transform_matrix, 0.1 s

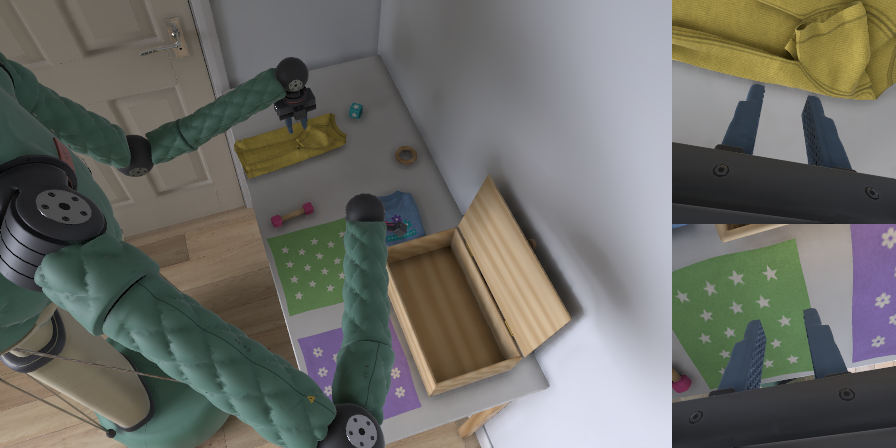R 601 -378 952, 0 0 -100, -35 -94 0, 33. L 738 95 911, 0 1 -100, 97 -24 0, 33. Base. Camera 181 -830 2155, 31 41 -86, 79 -61 -1
right matrix: 0.937 -0.350 0.003 0.601 -0.350 -0.937 0.000 -0.378 0.002 -0.001 -1.000 0.952; gripper: 0.033
left matrix: 0.244 0.970 -0.001 0.738 0.970 -0.244 0.006 0.095 0.006 -0.003 -1.000 0.911; gripper: 0.033
base: 0.000 0.000 0.000

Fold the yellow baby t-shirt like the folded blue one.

right matrix: 0.937 -0.350 0.002 0.601 -0.350 -0.937 0.000 -0.378 0.002 -0.001 -1.000 0.952
left matrix: 0.244 0.970 0.004 0.748 0.970 -0.244 0.001 0.095 0.001 0.003 -1.000 0.910; gripper: 0.037
